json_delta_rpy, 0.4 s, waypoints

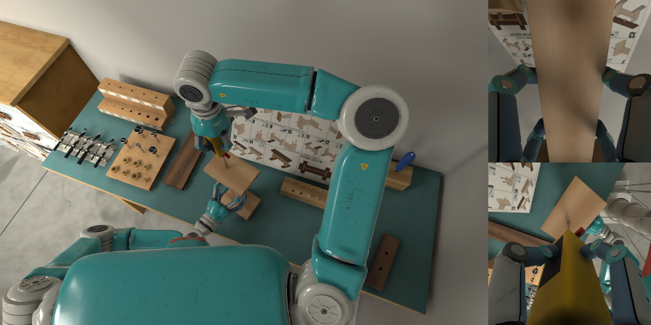R 377 -75 442, 0 0 -100, -68 73 0, 34, tips 0 -25 121, 24 0 121, 0 23 122, -24 0 122. L 368 -93 139, 78 -62 0, 44 56 -71, 79, tips 0 47 123, 45 0 122, 0 -45 122, -48 0 123. Base. Camera 28 -166 1025, 44 4 -90, -4 -100 -7

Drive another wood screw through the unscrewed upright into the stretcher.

{"right": {"position": {"x": 0.6, "y": -1.6, "z": -12.6}, "rotation": {"roll": -0.2, "pitch": 0.5, "yaw": -0.6}, "grip": 0.15, "thumb": {"thumb_x": 0.0, "thumb_y": 39.0, "thumb_z": -30.4}, "index": {"index_x": -47.9, "index_y": 0.0, "index_z": -47.6}, "middle": {"middle_x": 0.0, "middle_y": -47.0, "middle_z": -49.9}, "ring": {"ring_x": 48.1, "ring_y": 4.0, "ring_z": -48.7}}, "left": {"position": {"x": 0.7, "y": -0.3, "z": 0.5}, "rotation": {"roll": 0.2, "pitch": 0.0, "yaw": 0.2}, "grip": 0.51, "thumb": {"thumb_x": 0.0, "thumb_y": -40.0, "thumb_z": -13.0}, "index": {"index_x": -60.0, "index_y": -8.0, "index_z": -39.0}, "middle": {"middle_x": 7.0, "middle_y": 59.8, "middle_z": -38.0}, "ring": {"ring_x": 53.0, "ring_y": -5.0, "ring_z": -26.0}}}
